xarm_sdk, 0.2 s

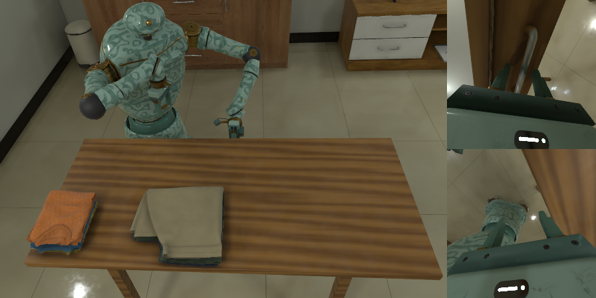R 383 -103 875, 0 1 -100, 44 -90 -1, 70. L 625 61 674, 66 -70 -27, -20 18 -96, 46. Base. Camera 1507 -686 1827, -56 44 -70, 67 74 -7
right.set_servo_cartesian([383.4, -103.5, 874.9, -179.7, -0.1, 26.1])
right.set_gripper_position(539)
left.set_servo_cartesian([624.7, 61.1, 673.8, -105.5, -0.9, -136.2])
left.set_gripper_position(353)
base.move(0.0, 0.0, 0.0)

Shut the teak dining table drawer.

right.set_servo_cartesian([383.7, -103.4, 874.6, -179.7, 0.0, 26.2])
right.set_gripper_position(848)
left.set_servo_cartesian([615.3, 71.5, 676.1, -105.5, -0.9, -136.2])
